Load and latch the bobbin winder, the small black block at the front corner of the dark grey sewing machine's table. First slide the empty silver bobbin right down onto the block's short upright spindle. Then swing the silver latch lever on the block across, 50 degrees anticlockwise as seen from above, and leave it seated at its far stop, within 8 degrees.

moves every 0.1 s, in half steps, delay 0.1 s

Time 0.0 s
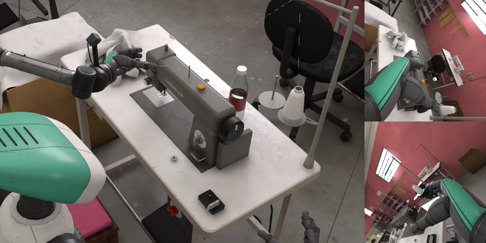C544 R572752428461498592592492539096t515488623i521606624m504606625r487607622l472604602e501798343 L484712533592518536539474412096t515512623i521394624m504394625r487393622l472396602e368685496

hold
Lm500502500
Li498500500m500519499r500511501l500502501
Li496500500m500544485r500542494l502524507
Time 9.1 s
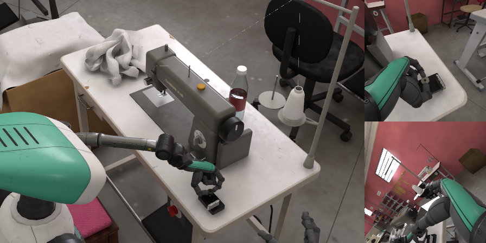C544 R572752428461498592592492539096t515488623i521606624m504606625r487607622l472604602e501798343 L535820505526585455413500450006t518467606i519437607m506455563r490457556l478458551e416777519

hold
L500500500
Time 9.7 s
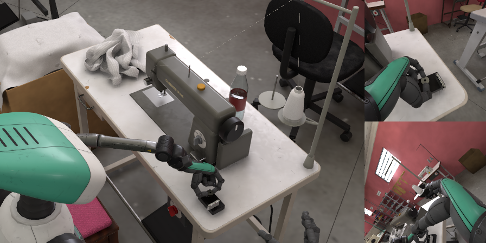C544 R572752428461498592592492539096t515488623i521606624m504606625r487607622l472604602e501798343 L535821505526585455413501450006t518467606i519438607m506455563r490457556l478458551e416778519

L501508498
hold
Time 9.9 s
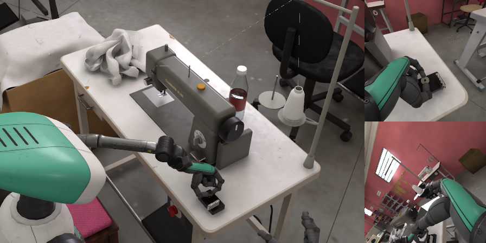C544 R572752428461498592592492539096t515488623i521606624m504606625r487607622l472604602e501798343 L535822505526585455413500450006t518467606i519438607m506455563r490457556l478458551e416778519

L500502500
L497502503
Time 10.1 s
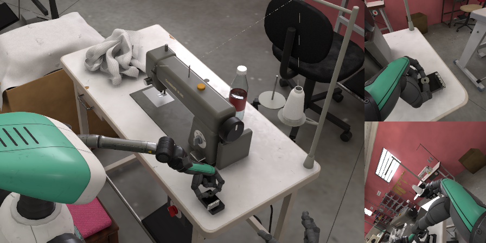C544 R572752428461498592592492539096t515488623i521606624m504606625r487607622l472604602e501798343 L536822505526585455413501450006t518467606i519438607m506455563r490457556l478458551e416778519

L496502502
hold
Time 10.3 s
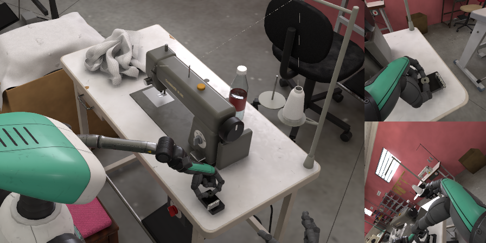C544 R572752428461498592592492539096t515488623i521606624m504606625r487607622l472604602e501798343 L535822506527585455413501450006t518467606i519437607m506455563r490457556l478458551e416778519

L500502497
L501504496
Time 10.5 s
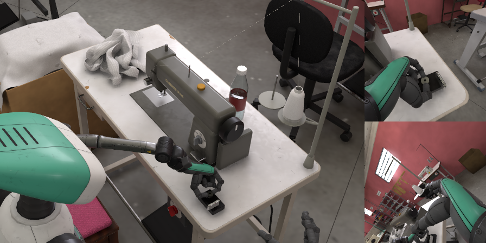C544 R572752428461498592592492539096t515488623i521606624m504606625r487607622l472604602e501798343 L535822505527585455414501450006t518468606i519437607m506455563r490457556l478458551e416778519

hold
L501500498
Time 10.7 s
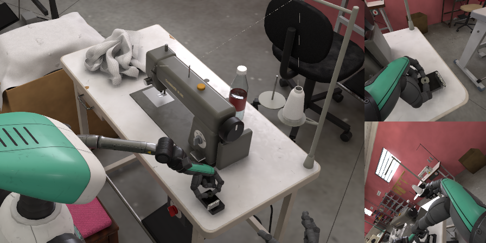C544 R572752428461498592592492539096t515488623i521606624m504606625r487607622l472604602e501798343 L535823505526585455414500450007t518468606i519437607m506455563r490457556l478458551e416778519

L500500500
L500502500
hold
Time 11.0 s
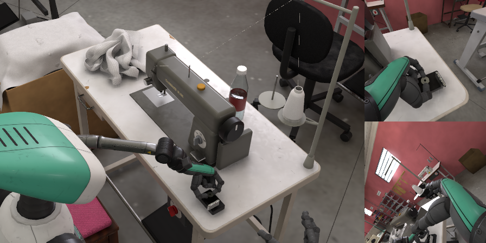C544 R572752428461498592592492539096t515488623i521606624m504606625r487607622l472604602e501798343 L535823505526585455413500450007t518468606i519437607m506455563r490457556l478458551e416778519

hold
L500500500
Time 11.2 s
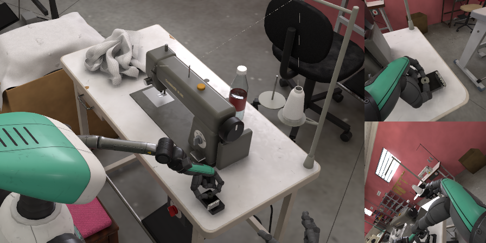C544 R572752428461498592592492539096t515488623i521606624m504606625r487607622l472604602e501798343 L535823505526585455413501450007t518468606i519437607m506455563r490457556l478458551e416778519

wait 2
L500504500
L500508500
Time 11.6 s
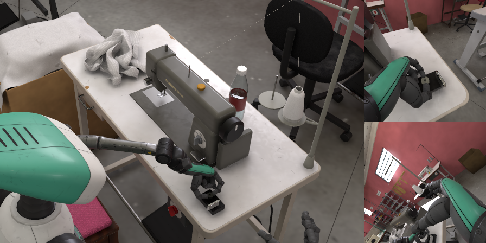C544 R572752428461498592592492539096t515488623i521606624m504606625r487607622l472604602e501798343 L535824505526585455413501450007t518468606i519437607m506455563r490457556l478458551e416778519

L500510500
L500508500
